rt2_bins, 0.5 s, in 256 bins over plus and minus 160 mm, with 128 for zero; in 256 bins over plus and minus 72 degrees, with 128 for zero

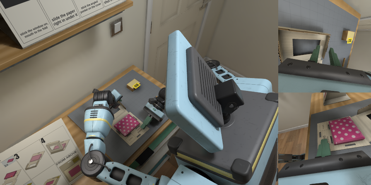R 410 -10 29, 9 86 -51, 99 -10 0, 0. L 603 -23 68, 14 -55 -82, -21 -83 52, 31. Base. Camera 90 478 990, 38 -52 -76, -79 -61 3

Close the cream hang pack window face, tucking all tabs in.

0 128 128 128 128 128 128 255 140 144 140 159 120 67 153 128 128 128
